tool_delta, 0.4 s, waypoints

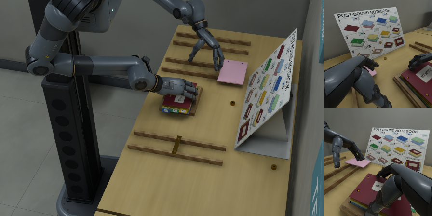R 47 1234 1460, 24 83 50, 97 -16 -21, 96, tips 17 -12 122, 28 94 125, 6 107 124, -18 105 121. L 147 1202 1589, -25 88 -41, -90 -5 44, 96, tips 17 12 122, 29 -105 124, 6 -107 125, -18 -106 121. Base. Camera 1288, -1 67 74, 100 2 0

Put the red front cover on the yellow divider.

R499501500500500500486t500506502i500500500m501494501r499499500 L500500500t500501500i500500500m500499500r500499500 B500500500
